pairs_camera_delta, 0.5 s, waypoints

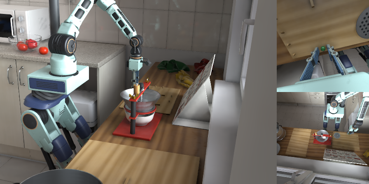R -20 -23 1895, -3 94 35, -25 33 -91, 34. Base. Camera 663, 3 -94 -34

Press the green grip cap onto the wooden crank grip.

position x=+0 y=+0 z=+0 rotation rx=+0.0 ry=-0.2 rz=-0.1 grip=-25 | base forward=+0 left=+0 turn_left=+0.0
